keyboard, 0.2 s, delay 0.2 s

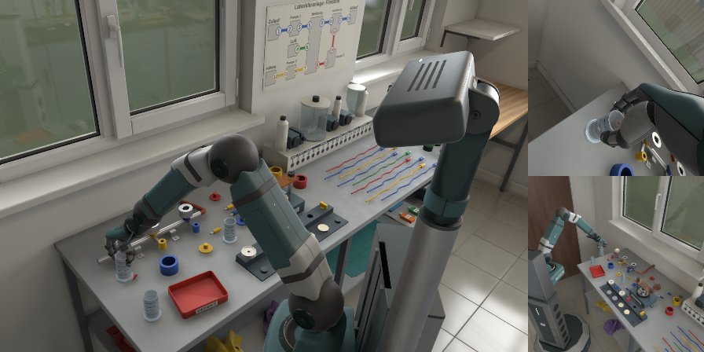R -360 875 931, 0 100 0, -84 0 54, 35, tips 15 20 124, 21 70 125, 4 71 126. Base. Camera 1025, 3 53 85, 100 -5 0

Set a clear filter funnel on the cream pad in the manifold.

> a18 r19 w36 e2 x15
